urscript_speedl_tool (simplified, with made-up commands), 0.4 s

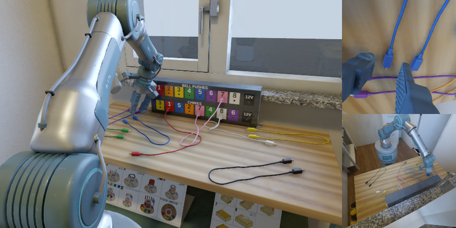R -177 413 979, -37 92 12, -75 -23 -62, 34. Base. Camera 460, -1 40 91, 100 3 0

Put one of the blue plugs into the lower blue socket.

speedl(in_tool([0.019, -0.024, 0.060, 0.01, 0.05, 0.00]), a=5)
rq_move(206)
set_base([0.000, 0.000, 0.000])
